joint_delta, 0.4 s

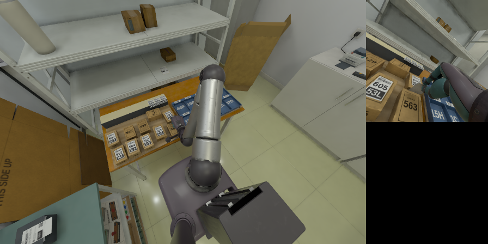R joints 36 64 18 137 -15 -86 -18, 468 -49 893, 58 -1 -82, 81 -13 57, 0, tips 15 39 125, 17 50 125, 6 44 69, -10 42 61, -22 40 55. Torso joints 745. Base. Camera 5 119 1619, 49 -26 -83, -47 -88 0

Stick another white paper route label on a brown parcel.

R499521504493513489503500t501504498i501496499m500500500r500500500l500500500
